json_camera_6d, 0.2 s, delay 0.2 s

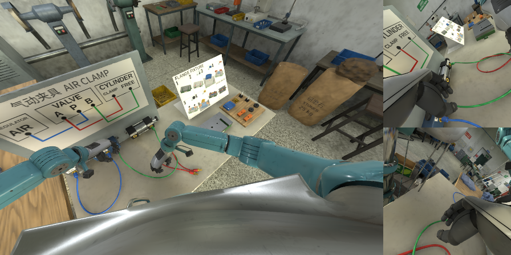R -130 185 604, 2 55 84, -81 50 -30, 20, tips 15 29 124, 24 64 126, 6 64 125. L -360 127 583, 0 56 83, -25 80 -54, 21, tips 15 -29 124, 23 -64 125, 7 -65 125. Base. Camera 716, 0 -56 -83
{"right": {"position": [-0.130, 0.185, 0.604], "rotation": [0.583, 0.672, -0.456, -0.812, 0.498, -0.304], "gripper": 0.020, "thumb": [0.015, 0.029, 0.124], "index": [0.024, 0.064, 0.126], "middle": [0.006, 0.064, 0.125]}, "left": {"position": [-0.360, 0.127, 0.583], "rotation": [0.968, 0.205, -0.143, -0.250, 0.801, -0.545], "gripper": 0.021, "thumb": [0.015, -0.029, 0.124], "index": [0.023, -0.064, 0.125], "middle": [0.007, -0.065, 0.125]}, "base": [0.000, 0.000, 0.000]}

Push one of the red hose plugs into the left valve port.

{"right": {"position": [-0.128, 0.184, 0.604], "rotation": [0.582, 0.673, -0.456, -0.813, 0.496, -0.305], "gripper": 0.020, "thumb": [0.015, 0.029, 0.124], "index": [0.024, 0.065, 0.126], "middle": [0.006, 0.064, 0.125]}, "left": {"position": [-0.358, 0.127, 0.583], "rotation": [0.968, 0.206, -0.142, -0.251, 0.800, -0.546], "gripper": 0.021, "thumb": [0.015, -0.028, 0.124], "index": [0.023, -0.065, 0.126], "middle": [0.007, -0.065, 0.125]}, "base": [0.019, -0.071, 0.136]}
